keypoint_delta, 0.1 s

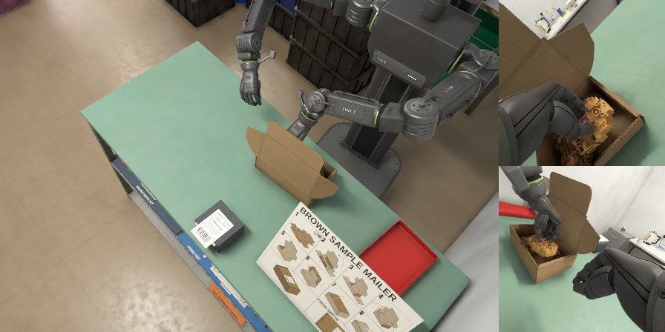R 78 1132 880, 31 93 -20, -25 -13 -96, 0, tips 13 35 104, 18 42 105, 3 41 104, -11 42 102, -23 44 92. L 189 1164 734, 7 99 7, 75 -10 65, 17, tips 13 -25 104, 17 -55 106, 3 -54 105, -10 -48 102, -23 -50 92. Base. Camera 2084, 4 88 48, 100 -4 0

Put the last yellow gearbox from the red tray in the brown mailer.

R500500500t500503499i500497499m500500500r500501500l500500500 L503535505489502491511499510t500486496i500510497m500504498r500500500l500500500 B500500500
